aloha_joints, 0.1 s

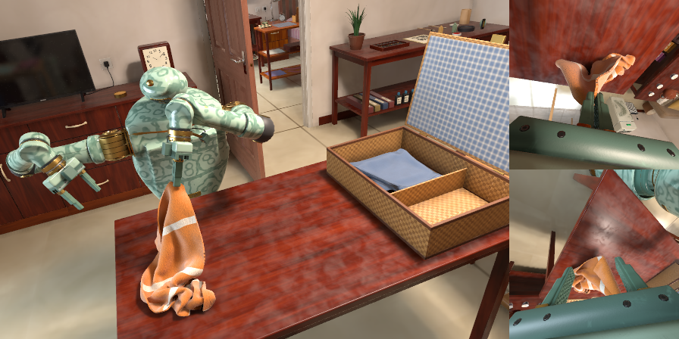R joints 121 97 -72 127 161 -113 32, 374 -348 1001, 18 42 -89, -70 69 19, 70. L joints 116 4 -62 85 124 -121 38, 540 -79 1062, 28 -32 -91, 96 14 24, 4. Torso joints 170. Base. Camera 1452 -129 1596, -82 26 -51, 36 93 -10
[2.021, 0.061, -1.080, 1.479, 2.166, -2.115, 0.658, 0.03, 2.108, 1.701, -1.256, 2.219, 2.807, -1.976, 0.556, 0.64, 0.170, 0.000, 0.000, 0.000]

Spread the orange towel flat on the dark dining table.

[2.071, 0.107, -1.044, 1.493, 2.202, -2.114, 0.659, 0.01, 2.107, 1.700, -1.256, 2.219, 2.807, -1.976, 0.557, 0.64, 0.171, 0.000, 0.000, 0.000]
